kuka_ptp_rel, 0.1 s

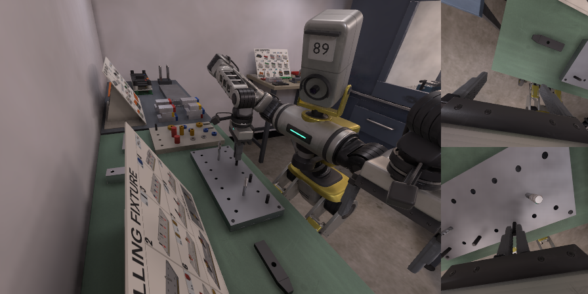R joints 130 27 -105 116 -56 80 -84, 324 -59 44, 0 0 -100, -26 -97 0, 9. L joints 162 69 -130 99 -63 115 -152, 336 391 154, 0 0 -100, 0 -100 0, 110. Torso joints 239. Base. Camera 702 474 449, -43 -75 -50, -88 47 6

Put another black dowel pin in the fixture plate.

R: PTP_REL {A1 -0.57, A2 -0.05, A3 -0.40, A4 0.57, A5 -0.82, A6 -0.73, A7 0.45}
R: GRIP(0.5)
